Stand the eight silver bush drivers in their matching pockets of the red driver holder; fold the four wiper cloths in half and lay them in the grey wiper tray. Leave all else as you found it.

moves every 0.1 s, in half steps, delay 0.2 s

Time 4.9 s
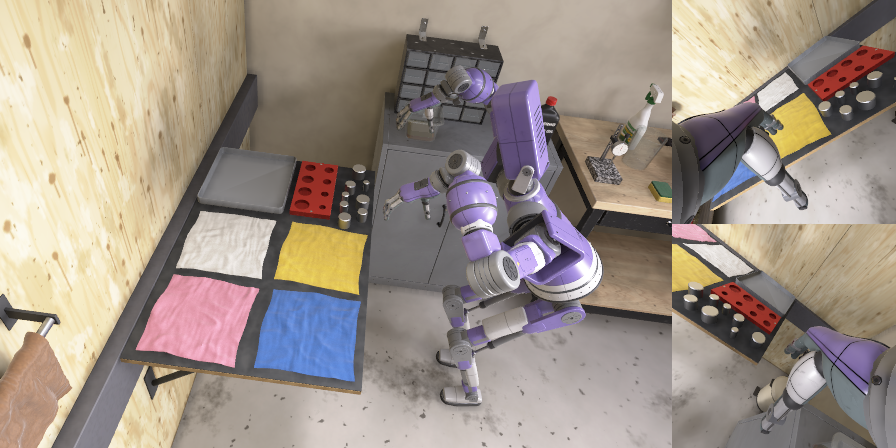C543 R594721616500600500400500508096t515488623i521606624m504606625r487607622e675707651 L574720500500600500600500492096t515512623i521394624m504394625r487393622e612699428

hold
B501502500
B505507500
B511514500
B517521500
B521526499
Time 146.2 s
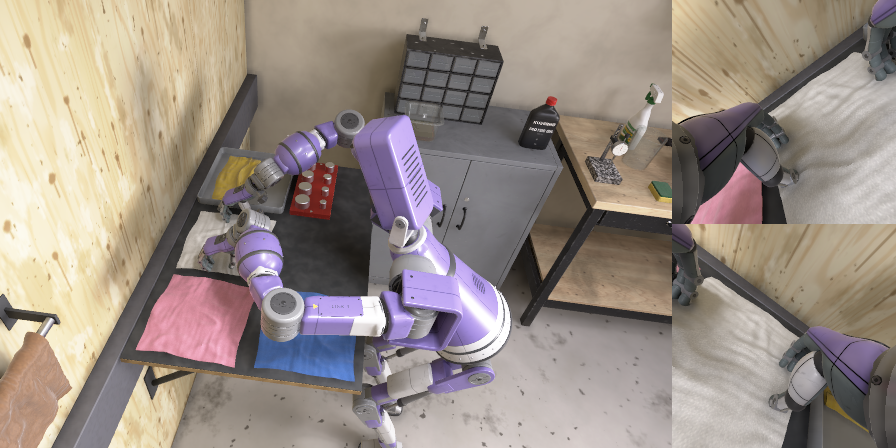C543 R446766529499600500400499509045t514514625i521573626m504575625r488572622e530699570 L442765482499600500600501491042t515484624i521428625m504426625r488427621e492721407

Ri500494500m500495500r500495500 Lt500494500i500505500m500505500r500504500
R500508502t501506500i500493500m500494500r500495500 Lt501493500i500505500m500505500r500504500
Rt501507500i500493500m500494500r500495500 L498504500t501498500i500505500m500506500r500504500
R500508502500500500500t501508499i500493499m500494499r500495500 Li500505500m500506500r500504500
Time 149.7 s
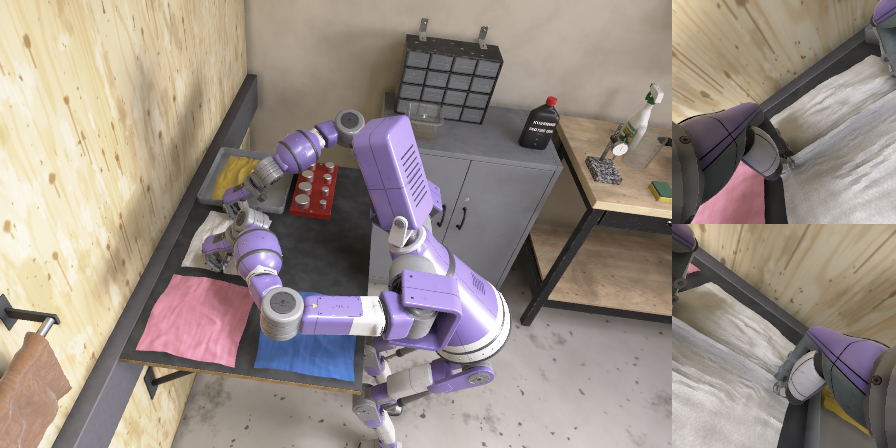C543 R446763529500600500400500509000t515533623i520547624m505549624r488547621e531698570 L441763482499600500600501491000t515468624i520455624m505456624r488453621e492720408

R498478500 L500478500
R498478500 L500478500
R498478500 L500478500
R500478500 L500480500
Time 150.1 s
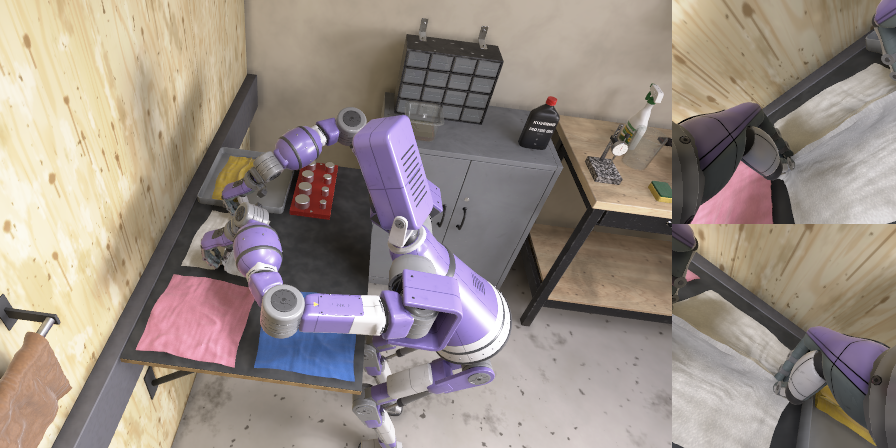C543 R445759530500600500400500509000t515533623i520547624m505549624r488547621e531696569 L441759482499600500600501491000t515468624i520455624m505456624r488453621e492718408

R500482500 L500482500
R500484500 L498482500
R498486500 L498486500
R498490500 L500490500
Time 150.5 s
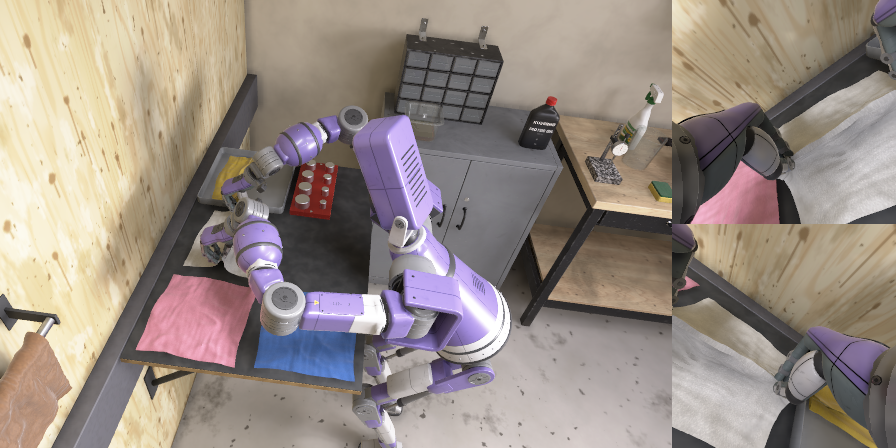C543 R445755530500600500400500509000t515533623i520547624m505549624r488547621e532694569 L440755482499600500600501491000t515468624i520455624m505456624r488453621e492716408

R500494500 L500494500
hold
hold
hold
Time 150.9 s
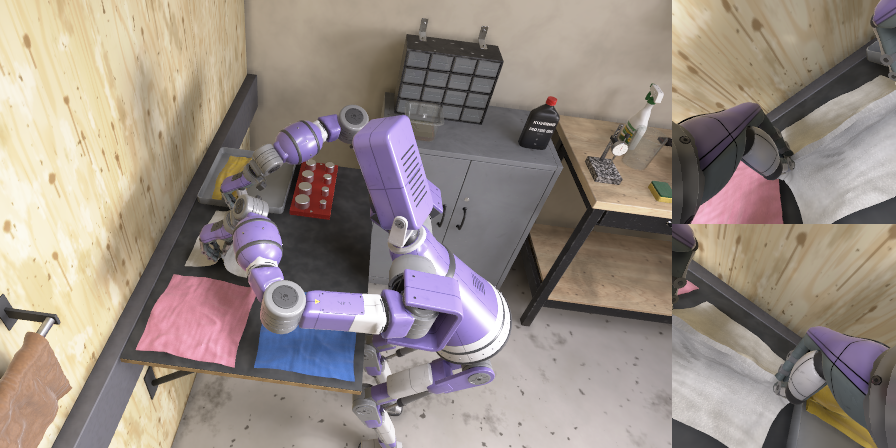C543 R445753530500600500400500509000t515533623i520547624m505549624r488547621e532694569 L440753482499600500600501491000t515468624i520455624m505456624r488453621e492715409

R500494500 L500494500
R500488500 L502488500
R500478500 L502478500
R502472500 L504472498
R502464500e504492498 L504464498e504474502
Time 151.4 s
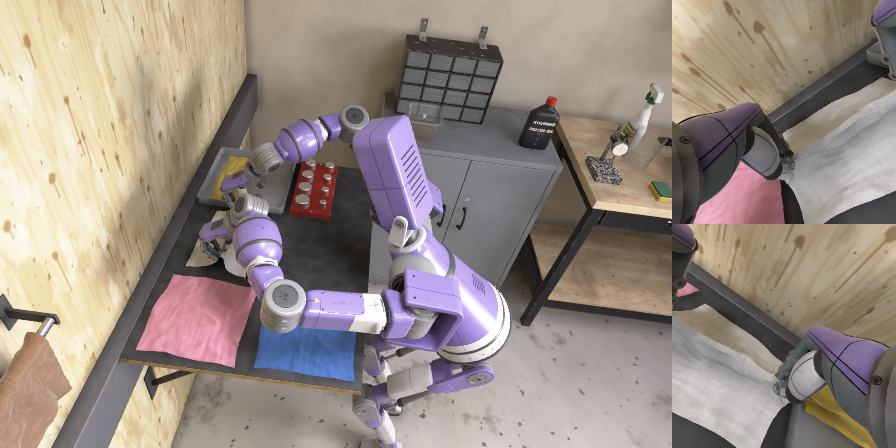C543 R445751530500600500400500509000t515533623i520547624m505549624r488547621e533693569 L441751482499600500600501491000t515468624i520455624m505456624r488453621e493714409

R502460500 L504460500500500498500
R504456500 L504456500
R504454500 L504454500
R504452498 L504454498
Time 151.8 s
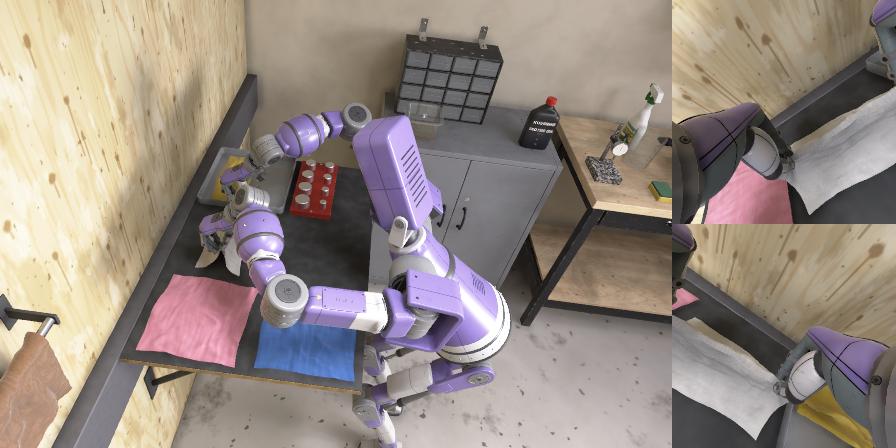C543 R446743530500600500400500509000t515533623i520547624m505549624r488547621e534691568 L441743482500600500600500491000t515468624i520455624m505456624r488453621e493709410

R504454498502498500500 L504454498
R504456500 L504456500
R502458500 L504458500
R502462500 L504462500
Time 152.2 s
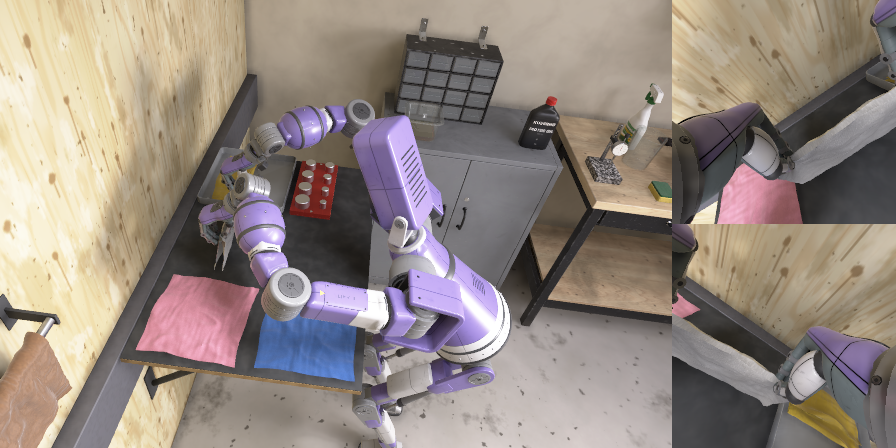C543 R447733529500600501400500508000t515533623i520547624m505549624r488547621e535687567 L442733481500600500600500491000t515468624i520455624m505456624r488453621e494705411

R504468500 L502466500
R504476500 L502476500
R502484500 L502484500
R500492500 L502492500
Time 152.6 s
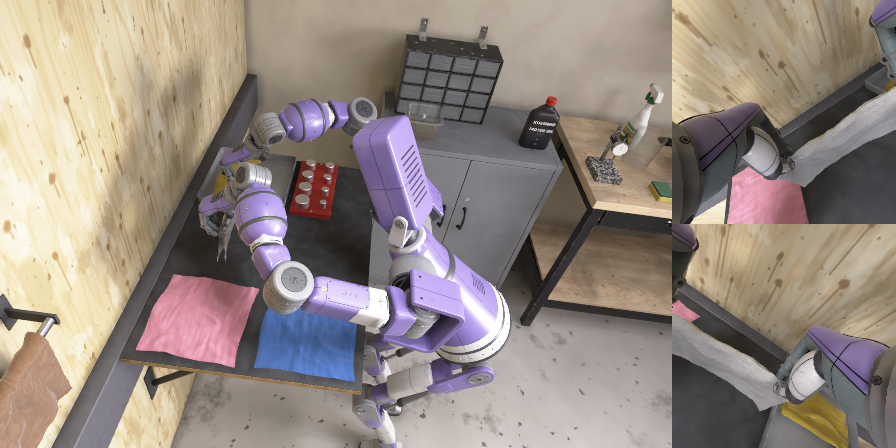C543 R447726529500600501400500508000t515533623i520547624m505549624r488547621e536685566 L443726481500600500600500491000t515468624i520455624m505456624r488453621e495701412

hold
hold
R500500500
hold
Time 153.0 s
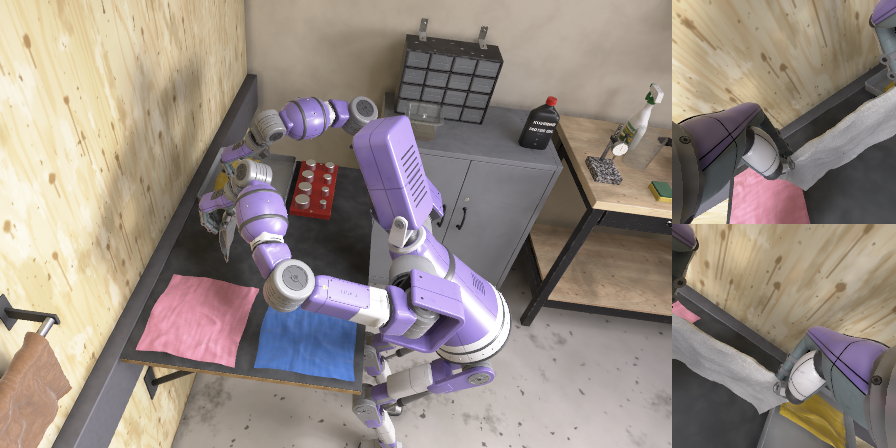C543 R447725529500600501400500508000t515533623i520547624m505549624r488547621e536684566 L443725481500600500600500491000t515468624i520455624m505456624r488453621e495701412

hold
B500499500
B500496500
B500491500
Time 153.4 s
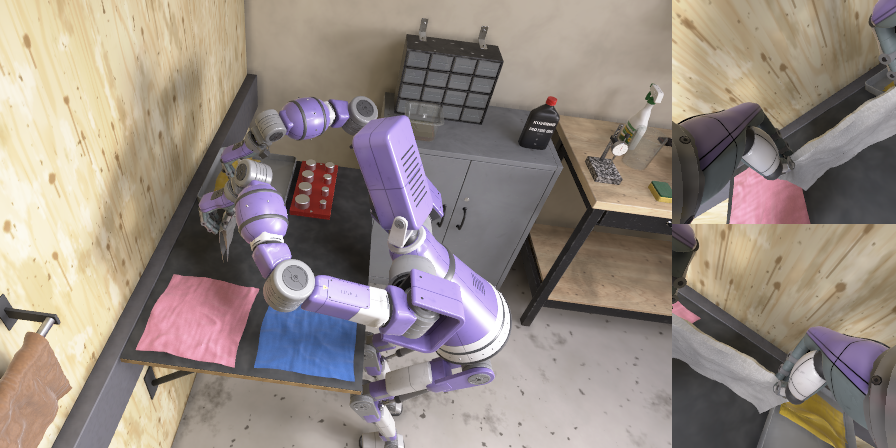C543 R447725529500600501400500508000t515533623i520547624m505549624r488547621e536684566 L443725482500600500600500491000t515468624i520455624m505456624r488453621e495701412

B500486500
L500500502 B499481500
B499477500
B499474500
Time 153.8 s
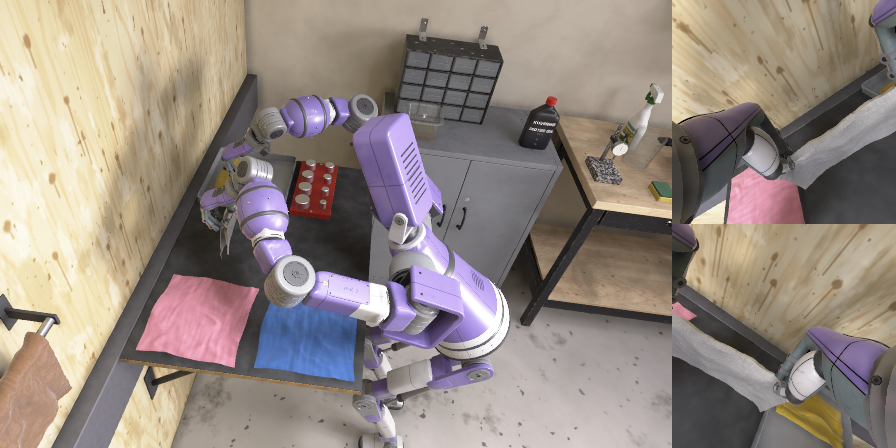C543 R448725535500600501400500508000t515533623i520547624m505549624r488547621e537684571 L444725487500600500600500491000t515468624i520455624m505456624r488453621e496701418

B499471501
B499469501
B499466500
B499463500
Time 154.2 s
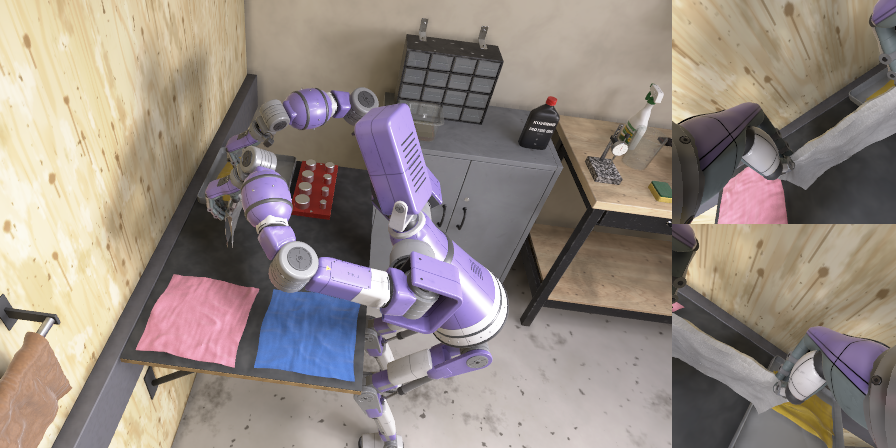C543 R449725546500600501400500508000t515533623i520547624m505549624r488547621e538684583 L445725498500600500600500491000t515468624i520455624m505456624r488453621e497701429

B499462500
B499461500
B499461500
B499461501
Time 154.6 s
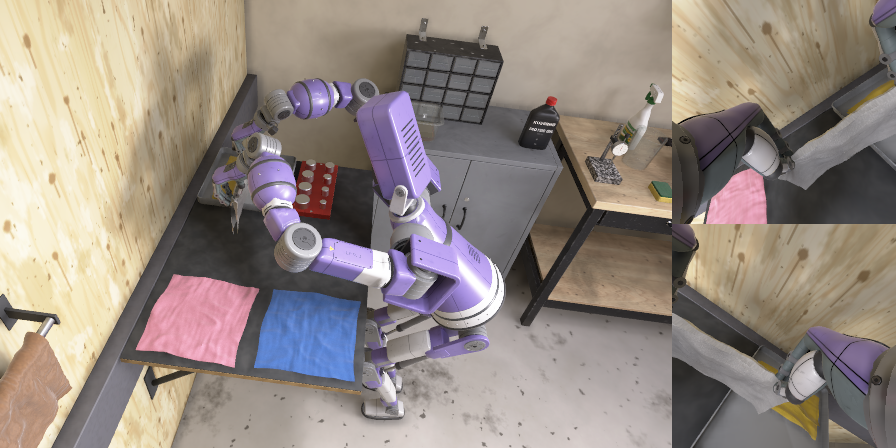C543 R451725562500600500400500508000t515533623i520547624m505549624r488547621e540684599 L447725514500600500600500491000t515468624i520455624m505456624r488453621e499701445

B499462501
B499463500
B499465500
B499467500
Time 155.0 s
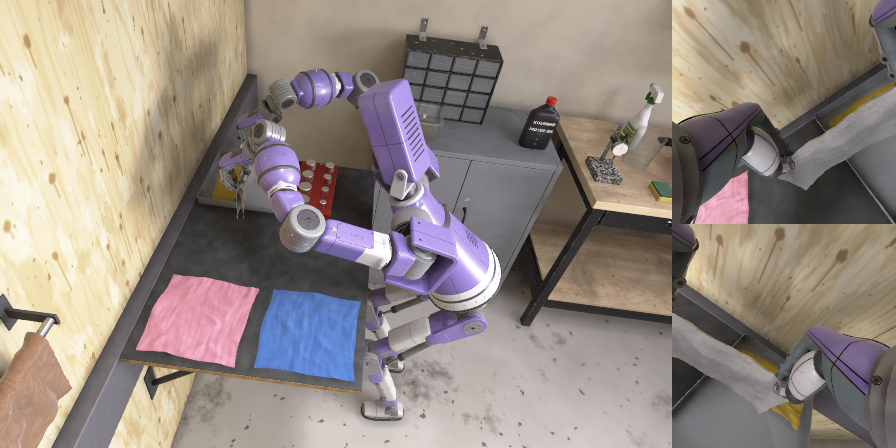C543 R452725576500600501400500508000t515533623i520547624m505549624r488547621e541684611 L448725528500600500600500491000t515468624i520455624m505456624r488453621e500701457

B499470501
B499473500
B500476500
B500479500
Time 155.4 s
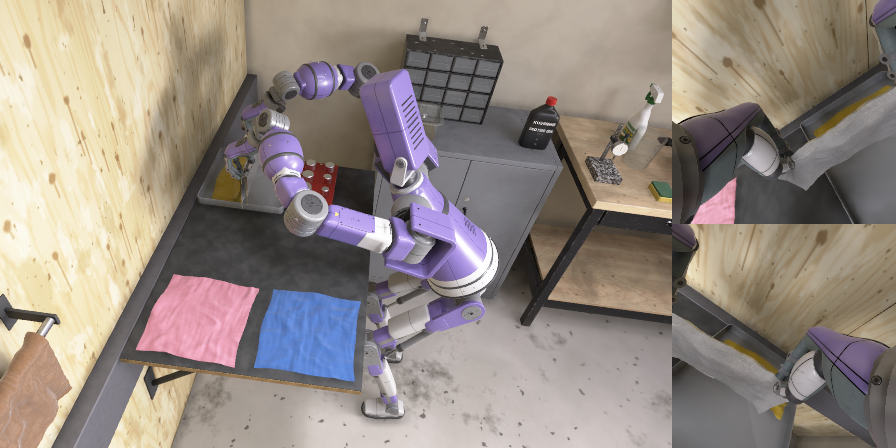C543 R454725591500600500400500508000t515533623i520547624m505549624r488547621e543684628 L450725543500600500600500491000t515468624i520455624m505456624r488453621e502701474

B500484500
B499489500
B499493500
hold
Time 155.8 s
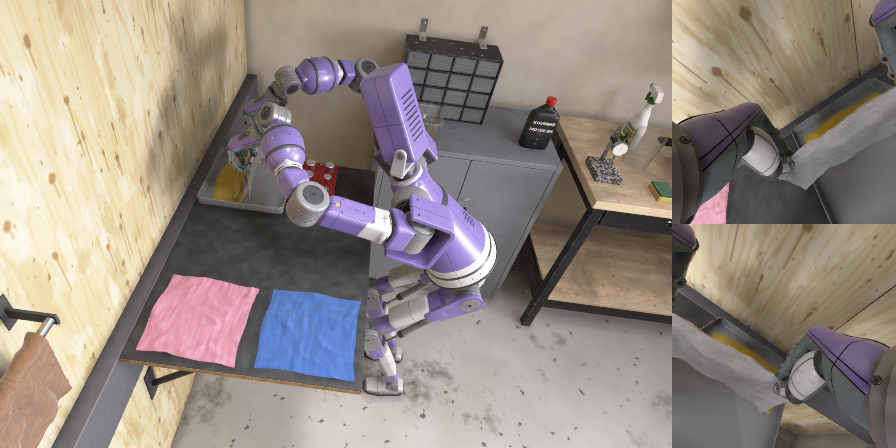C543 R454725598500600500400500508000t515533623i520547624m505549624r488547621e543684635 L450725550500600500600500491000t515468624i520455624m505456624r488453621e503701481

hold
hold
hold
hold
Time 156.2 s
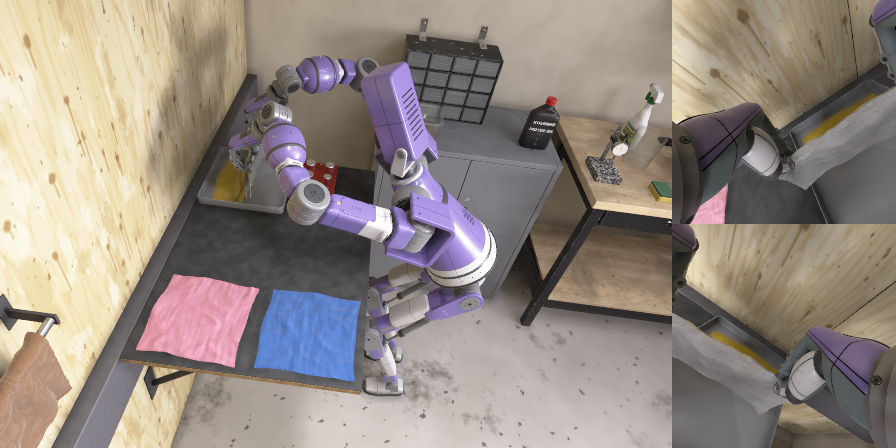C543 R454725599500600501400500508000t515533623i520547624m505549624r488547621e543684636 L450725551500600500600500491000t515468624i520455624m505456624r488453621e503701482

hold
hold
hold
hold
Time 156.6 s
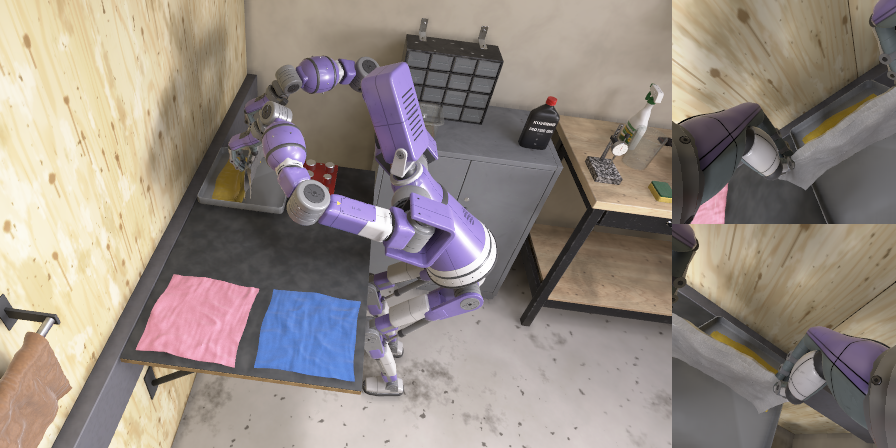C543 R455725599500600501400500508000t515533623i520547624m505549624r488547621e543684636 L450725551500600500600500491000t515468624i520455624m505456624r488453621e503701482

hold
hold
hold
hold
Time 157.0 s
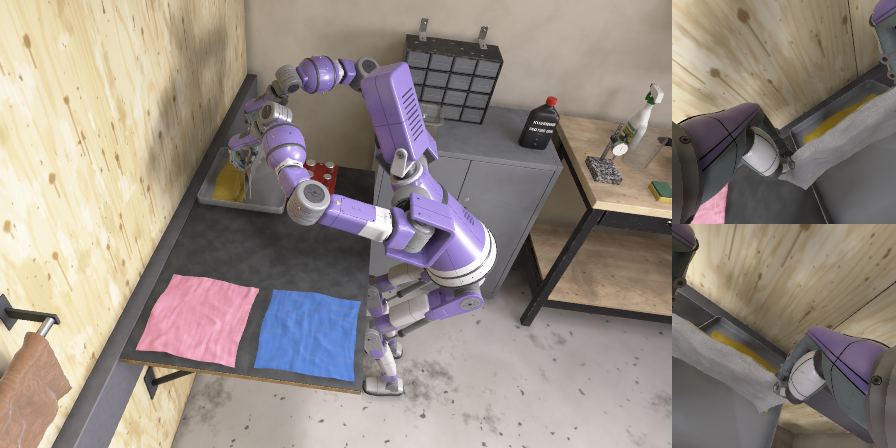C543 R455725599500600501400500508000t515533623i520547624m505549624r488547621e543684636 L450725551500600500600500491000t515468624i520455624m505456624r488453621e503701482

hold
hold
hold
hold
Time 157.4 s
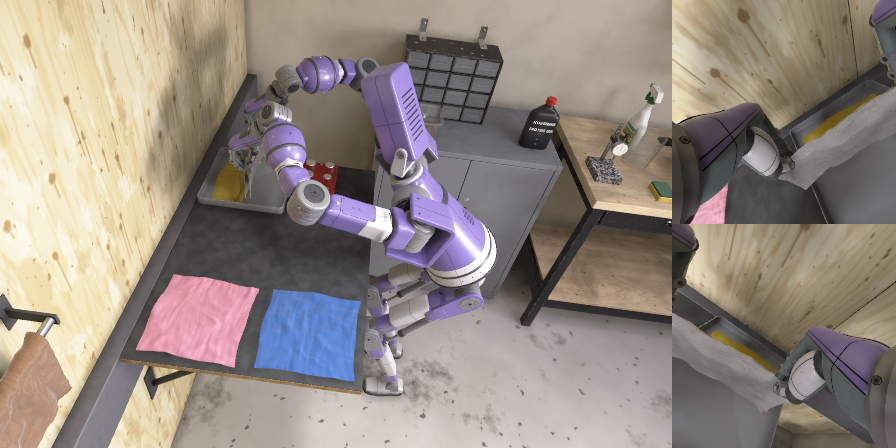C543 R455725599500600501400500508000t515533623i520547624m505549624r488547621e543684636 L451725551500600500600500491000t515468624i520455624m505456624r488453621e503701482

hold
R498500502 L498500502
R494500506 L494500506
R490502507500500502500 L490500507
R489502509 L487502509500500502500
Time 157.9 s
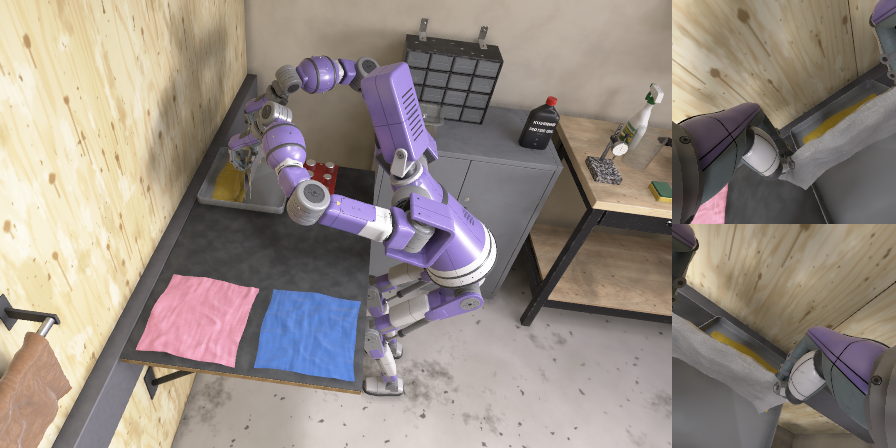C543 R454725599500600501400500508000t515533623i520547624m505549624r488547621e543685636 L450725551500600500600500491000t515468624i520455624m505456624r488453621e503701482

R487502511 L487504509
R485504513500502502500 L485504511500500502500
R483506513 L483504513500500502500
R483508515500500504500 L481506515500500504500
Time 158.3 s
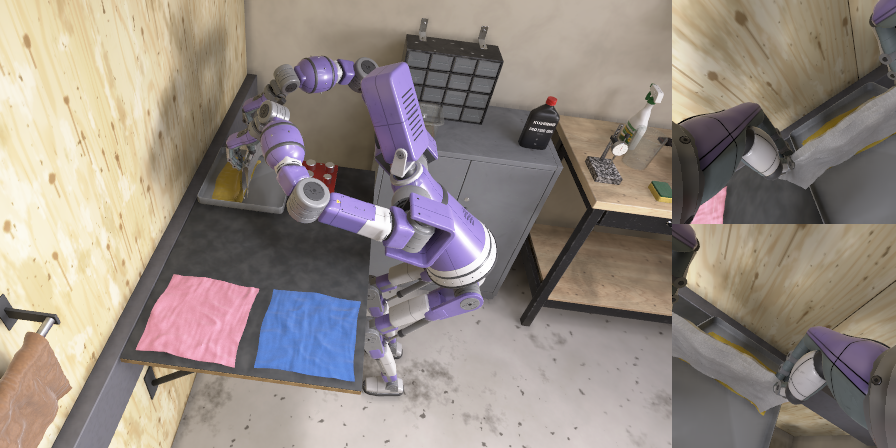C543 R452725601499600500400499508000t515533623i520547624m505549624r488547621e542685635 L448726553499600500600501491000t515468624i520455624m505456624r488453621e503701485

R481508513500500504500 L481508515
R481510515 L481510513502502504500
R481512513500502504500 L479512511
R481516511 L479516511500500504500
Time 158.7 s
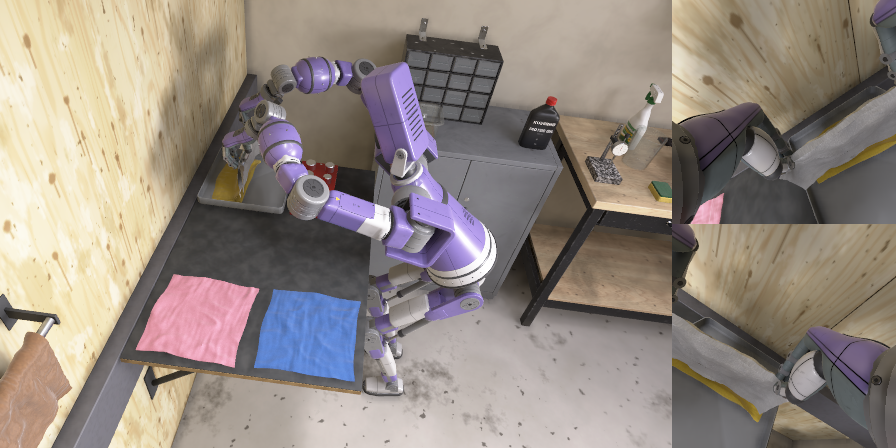C543 R448727604497600500400497509000t515533623i520547624m505549624r488547621e541687635 L444727556497600500600503491000t515468624i520455624m505456624r488453621e502702489

R481520511502500504500 L479520513500500504500
R479524511502500504500 L479524511500500504500
R481530509500500506500 L481530509502500504500
R486534505 L486532507502500506500
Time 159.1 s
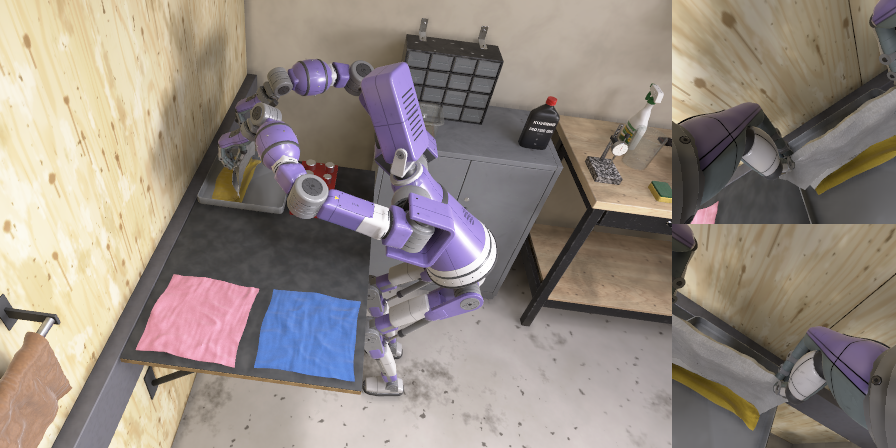C543 R444731606494600501401494509000t515533623i520547624m505549624r488547621e539689635 L439731558494600500599506490000t515468624i520455624m505456624r488453621e502705492

R500532502500500504500 L496532504
R512530501 L510530501
R524526497 L524530497e497506478
R532526498 L532526496e498508474
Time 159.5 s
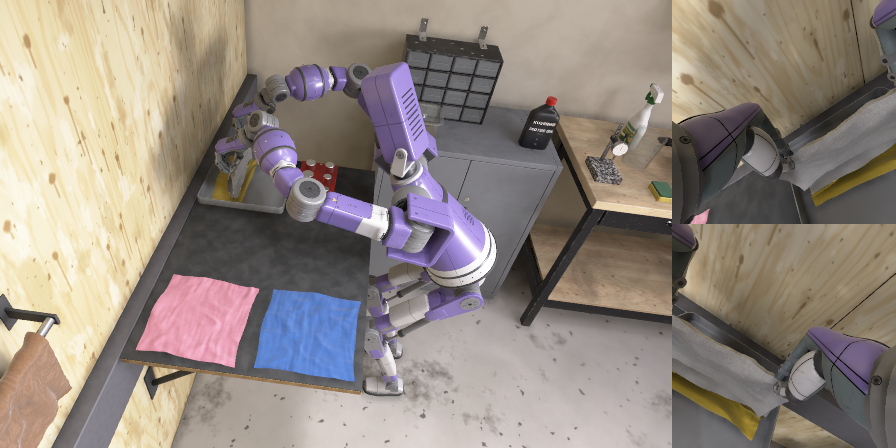C543 R442738607491600501401491509000t515533623i520547624m505549624r488547621e539691637 L437737560491600501599509491000t515468624i520455624m505456624r488453621e501709491

R534524496 L532524496e497506480
R532526498 L532526496e497510480
R530524498 L532524498
R532524496500500498500 L532524498
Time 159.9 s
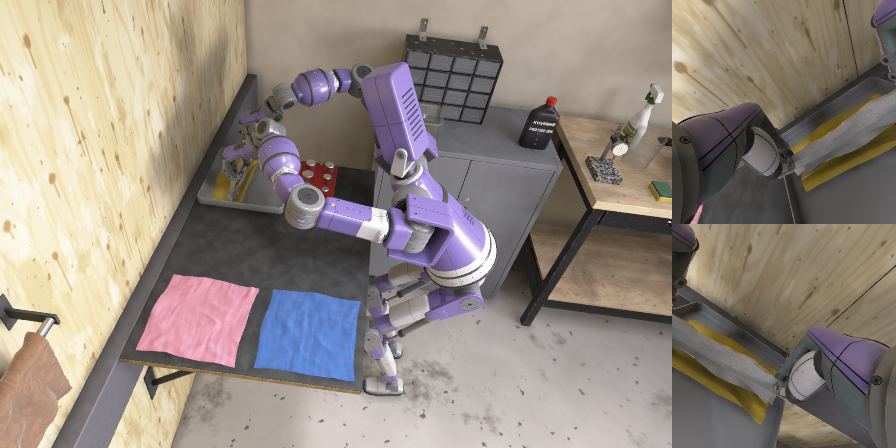C543 R448743607491600501401491509000t515533623i520547624m505549624r488547621e544693641 L443743559491600501599509491000t515468624i520455624m505456624r488453621e500710486

R534524496 L532524496
R532522496 L532522496
R530522498 L532524496
R530522498 L530524498
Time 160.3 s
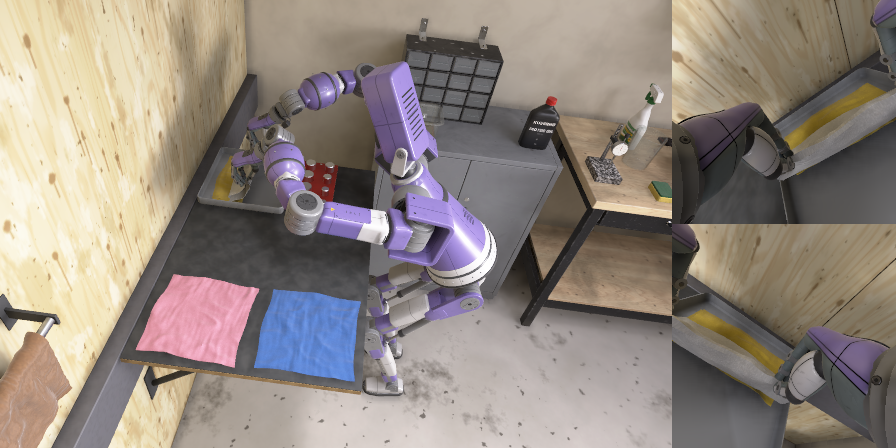C543 R455748606491600501401491509000t515533623i520547624m505549624r488547621e548694645 L450748558491600501599509491000t515468624i520455624m505456624r488453621e500713482

R530524498e517518517 L530524498
R528524498 L528522498
R528524498 L528522498
R526520498 L528520498
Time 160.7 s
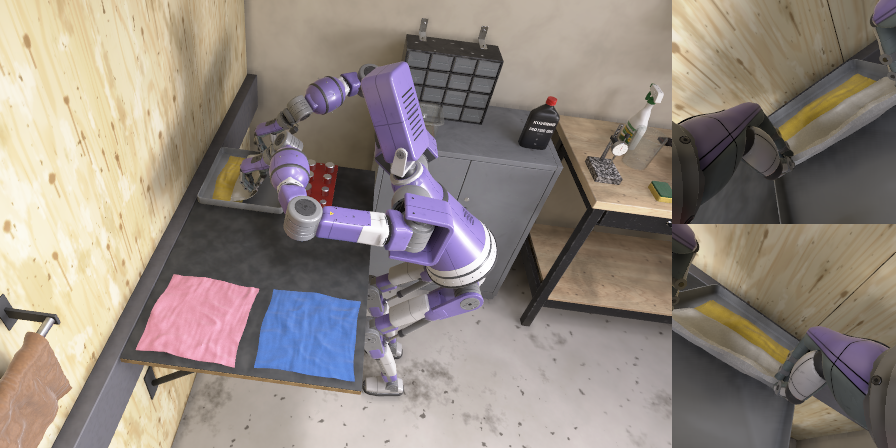C543 R461753605491600501401491509000t515533623i520547624m505549624r488547621e551697648 L457753558491600501599509491000t515468624i520455624m505456624r488453621e500715480

R526520498 L526522498e500502492
R524520497 L524520497
R524518499 L524518497
R522516499 L522518497
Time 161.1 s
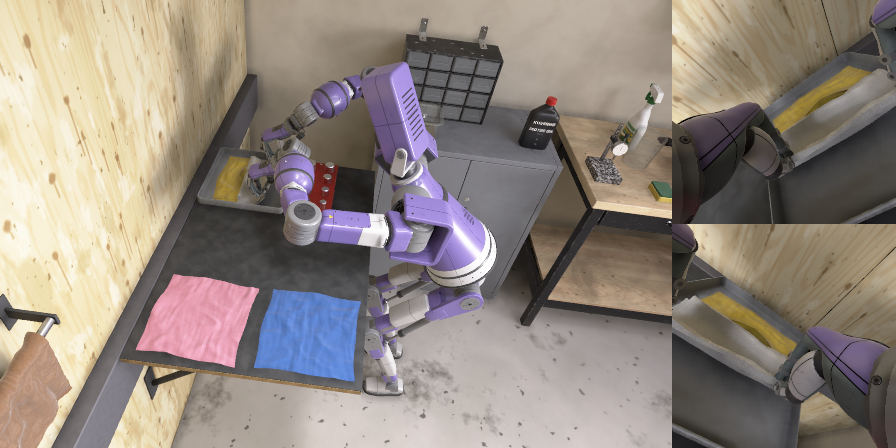C543 R467757605491600501401491509000t515533623i520547624m505549624r488547621e554699650 L462757557491600501599509491000t515468624i520455624m505456624r488453621e500717479

R520516497 L520516499
R518516497 L518514499
R518514499 L518514499
R516512499 L516512497
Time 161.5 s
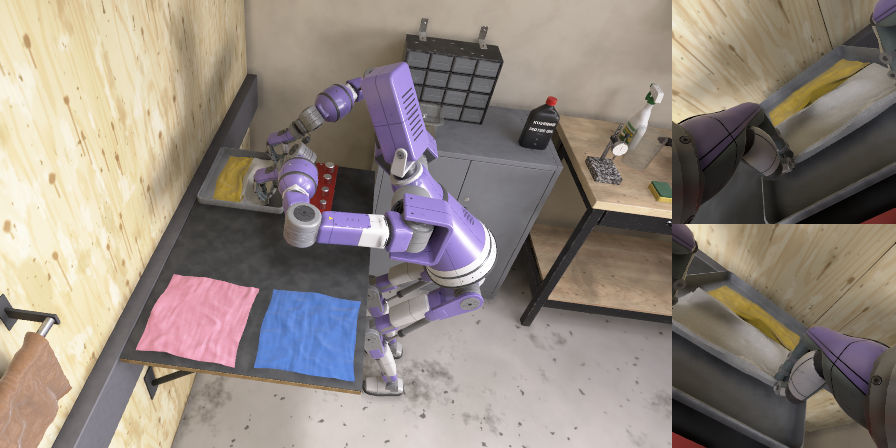C543 R471761605491600501401491509000t515533623i520547624m505549624r488547621e556701652 L467761557491600501599509491000t515468624i520455624m505456624r488453621e500718478

R512510499 L512510499
R510510499 L510508499
R508508498 L508508498
R506506500 L506506498
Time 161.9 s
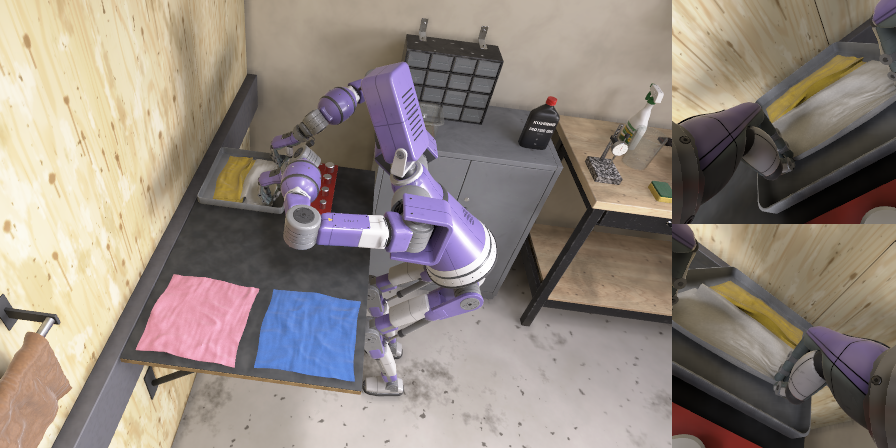C543 R474763604491600501401491509000t515533623i520547624m505549624r488547621e558703653 L470763557491600501599509491000t515468624i520455624m505456624r488453621e500720478

R504504500
hold
hold
hold
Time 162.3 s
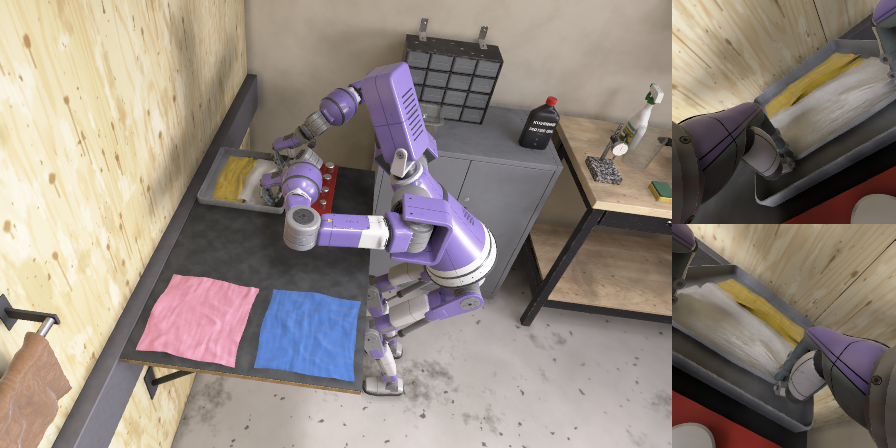C543 R476764604491600501401491509000t515533623i520547624m505549624r488547621e558703653 L471764556491600501599509491000t515468624i520455624m505456624r488453621e500720477

Rt501509497i500494497m500499499r500502501 Lt501489497i500504498m499500500r500499500
Rt500504499i501504500m499506500r499509501 Lt500495499i501495501m499491501r499492501
Rt500498501i501512502m499512501r500512501 Lt500501500i501485502m499486501r500487501
Rt499495501i500518502m500513500r500515500 Lt500504500i501482502m500483501r500483501
Ri500516501m500511501 Lt500505501i501482500m500487501r500489500
Rt500496501i500509500r500508500 Li500490500m500491501r500493499
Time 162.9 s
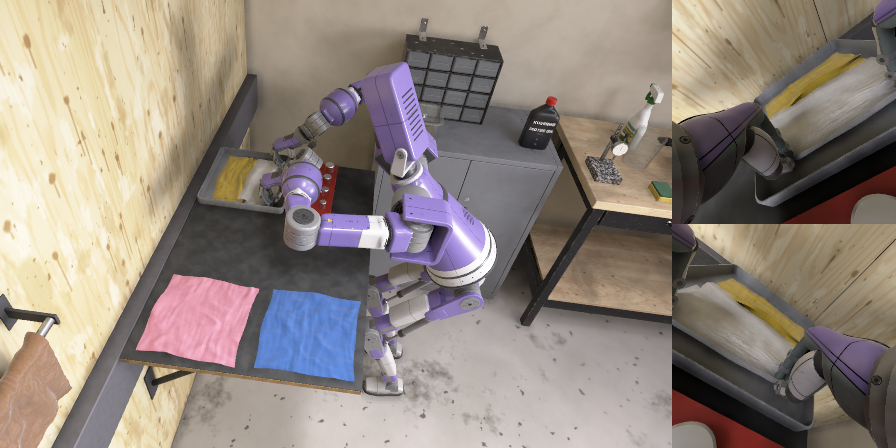C543 R476764604491600501401491509007t515533623i521553625m504557625r487556622e558703653 L471764556491600501599509491005t515467623i521448626m504446625r487444622e500720477

hold
Rr500502500 Lm500498500
R500498500 L502498500
R502496500 L504496500
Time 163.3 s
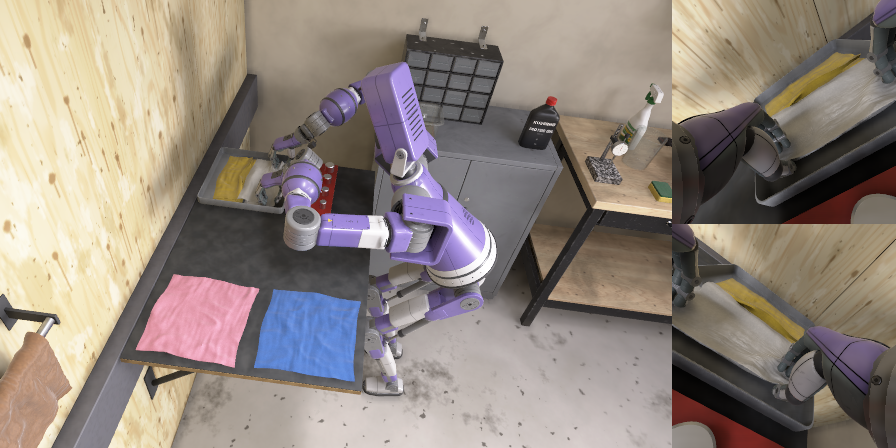C543 R476764604491600501401491509022t515528625i521566626m504565625r487566622e558703653 L471764556491600501599509491022t515472625i521435626m504435626r487434621e500720477

R506490500 L506492500
R508486498 L506488500
R506482498 L506480500
R504476498 L504476500
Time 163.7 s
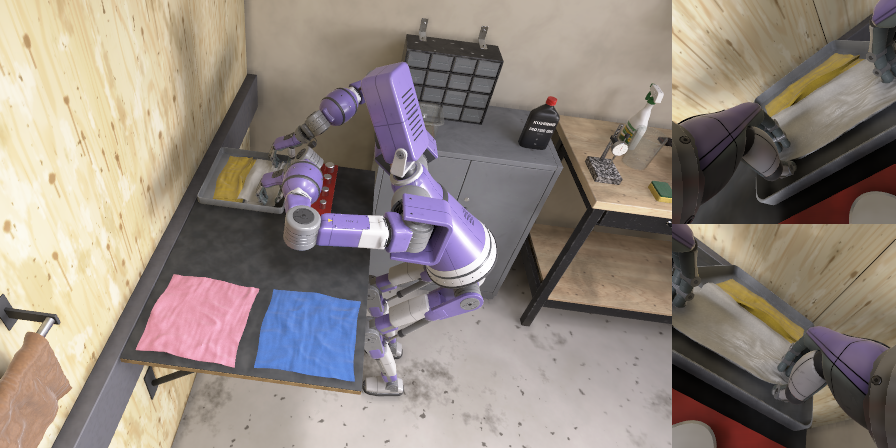C543 R476763604491600501401491509023t515528625i521566626m504565625r487566622e559703653 L472763556491600501599509491022t515472625i521435626m504435625r487434621e500719477

R500470500 L500472500
R494468500 L494468500
R492468502 L492468500
R490472501 L490472501e502480500
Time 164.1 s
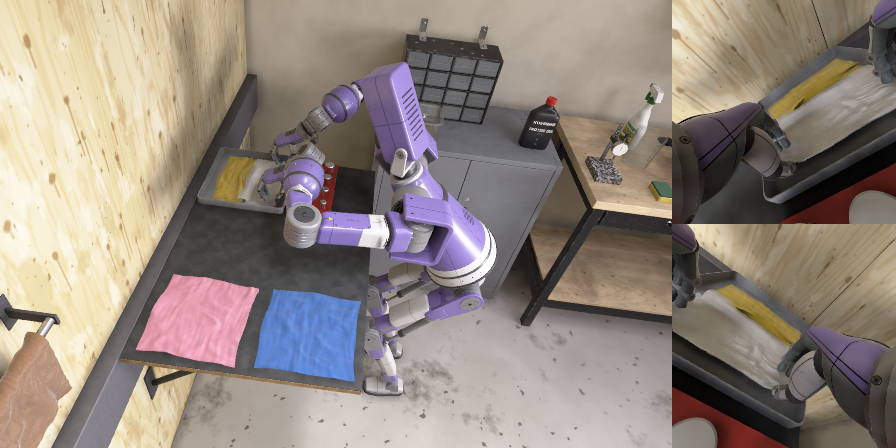C543 R477758604491600501401491509023t515528625i521566626m504565625r487566622e560702653 L472759556491600501599509491022t515472625i521435626m504435625r487434621e500717478

R492480502 L492482502
R496492500 L496490500
hold
hold
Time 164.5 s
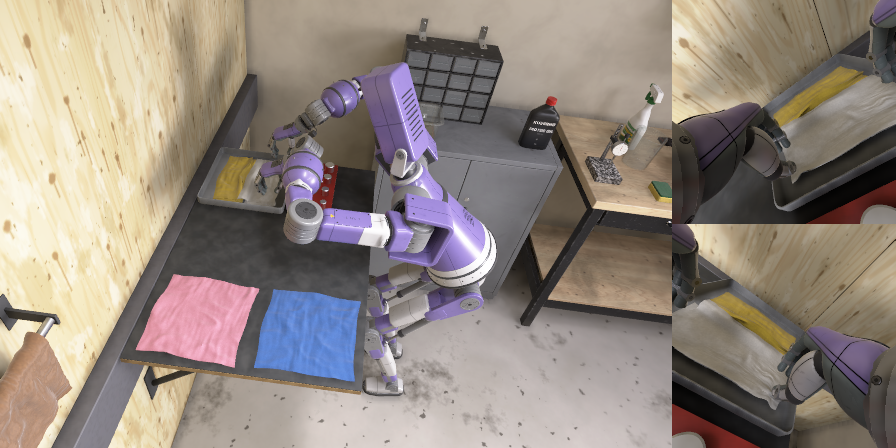C543 R475753604492600501401491509023t515528625i521566626m504565625r487566622e560699652 L471753557491600501599509491022t515472625i521435626m504435625r487434621e500714478

hold
L494508504500502498500
L486514505498502496500
R500500500 L480524507498504494500
L477530509498506494500
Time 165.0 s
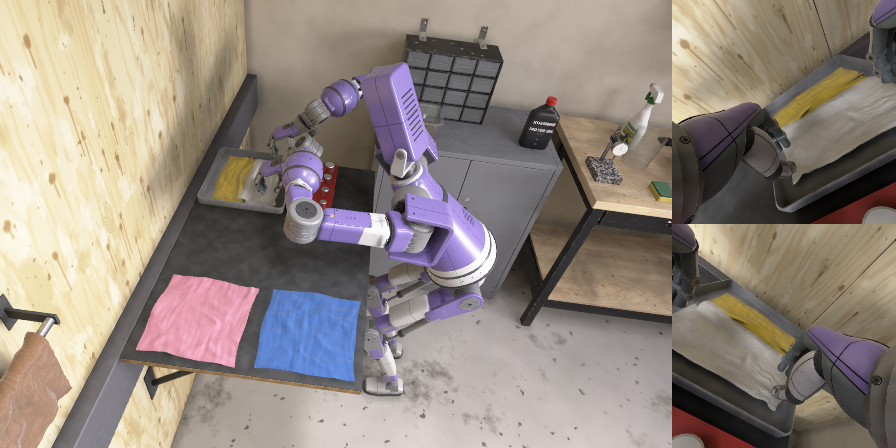C543 R475752604491600501401491509023t515528625i521566626m504565625r487566622e560699652 L470753557492600501599508490022t515472625i521435626m504435625r487434621e500715478

L477534509500506492500
L482536507500504494500
L490530505500502496500
L496524504
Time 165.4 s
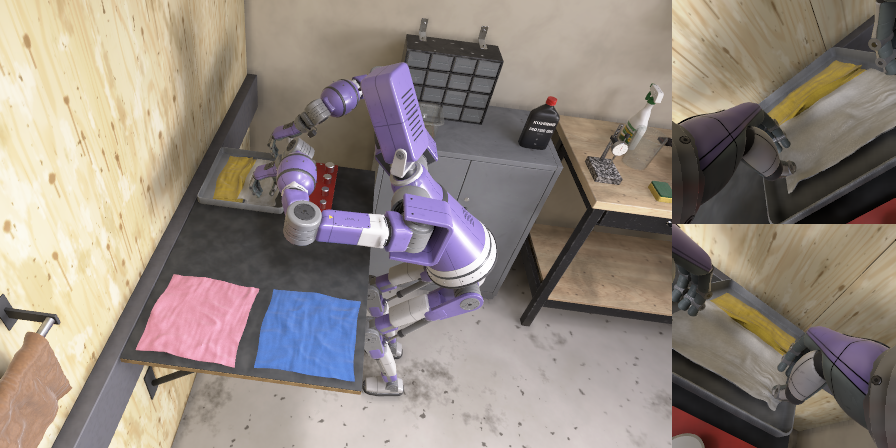C543 R475752604491600501401491509023t515528625i521566626m504565625r487566622e560699652 L465760558498600500599502486022t515472625i521435626m504435625r487434621e500719479

hold
hold
L500500500
hold
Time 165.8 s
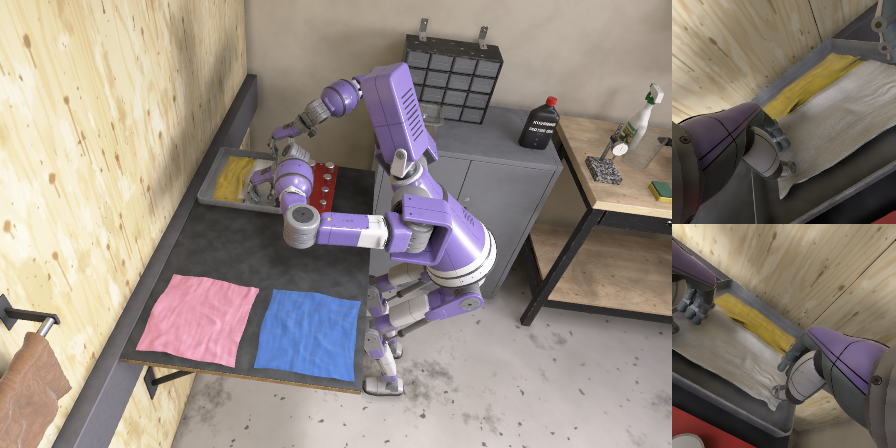C543 R475752604491600501401491509023t515528625i521566626m504565625r487566622e560699652 L464764559499600500599501486022t515472625i521435626m504435625r487434621e499721480

hold
L500502500
hold
L500504498
hold
L500504500
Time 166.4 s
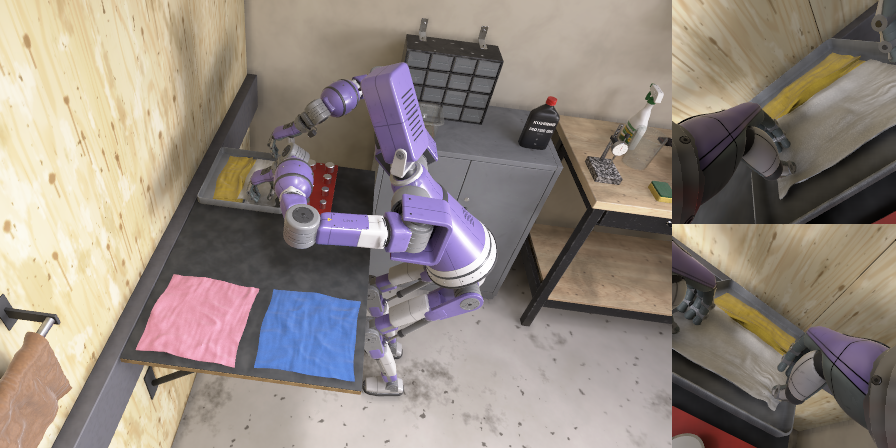C543 R475752604491600501401491509023t515528625i521566626m504565625r487566622e560699652 L464764559499600500599501486022t515472625i521435626m504435625r487434621e499721480

hold
L500504500
hold
L502504500
L504502500500498500500
L506502498500496500500
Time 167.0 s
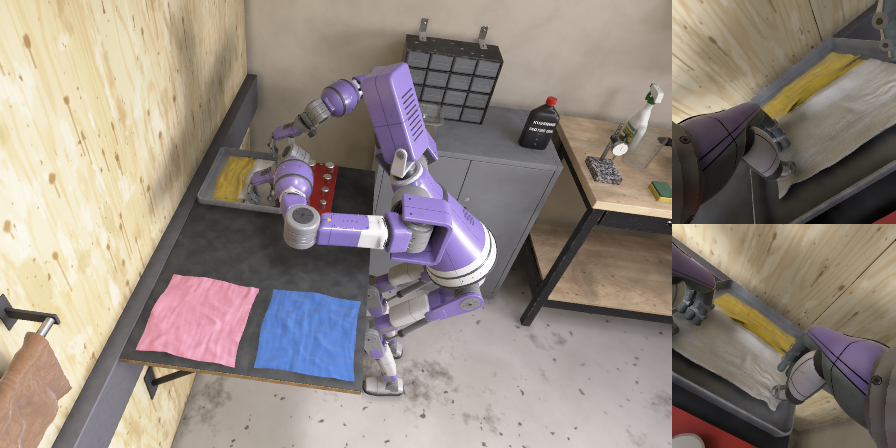C543 R475752604491600501401491509023t515528625i521566626m504565625r487566622e560699652 L465764559499600500599501486022t515472624i521435626m504435625r487434621e499721480

L508502498500496500500
L510502499498496500500
L512502499500494500500
L512502497500494500500i501500499
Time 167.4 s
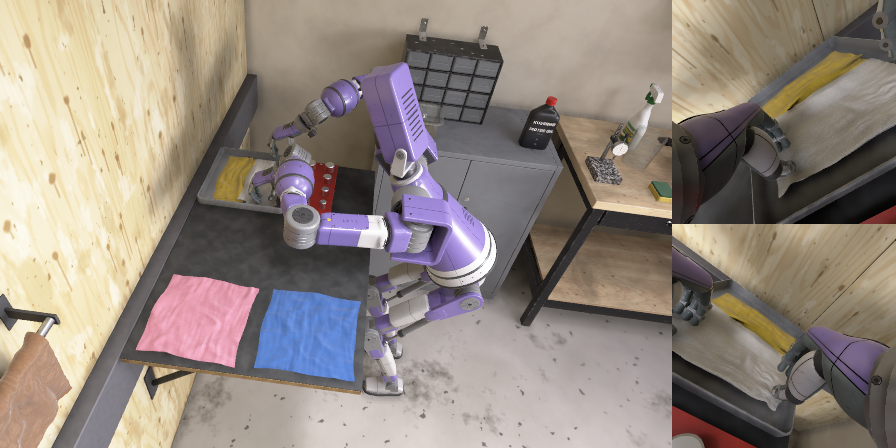C543 R475752604491600501401491509023t515528625i521566626m504565625r487566622e560699652 L466764559499600500599501489021t515471624i521435626m504435625r487434621e499721480

L510502497500494498500t500501500
L510502499500494498500
L512502499500494500500
L510502499i499500501m501500500
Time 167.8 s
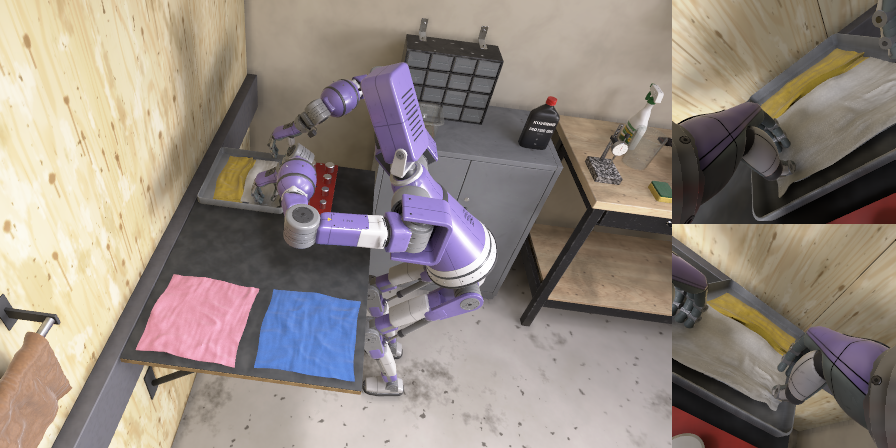C543 R475752604491600501401491509023t515528625i521566626m504565625r487566622e560699652 L468764558499600500600501493021t515471624i522435625m504435625r487434621e499721481

L508502496500496500500
L506502498500496500500
L506502498500496500500t500502500
hold
